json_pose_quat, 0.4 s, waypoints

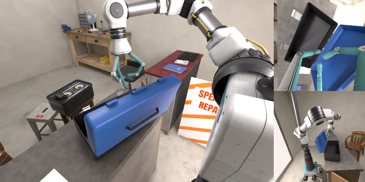R 427 -113 270, -14 4 -99, -95 27 14, 9, tips 0 -1 200, 14 8 146, -13 8 146. Base. Camera 97 286 584, 47 -69 -55, -83 -56 -1
{"arm": {"position": [0.427, -0.113, 0.270], "rotation": [0.043, 0.600, -0.797, -0.056], "gripper": 0.009, "thumb": [0.000, -0.001, 0.200], "index": [0.014, 0.008, 0.146], "middle": [-0.013, 0.008, 0.146]}, "base": [0.000, 0.000, 0.000]}

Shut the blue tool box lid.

{"arm": {"position": [0.366, -0.061, 0.310], "rotation": [0.080, 0.597, -0.792, -0.103]}}
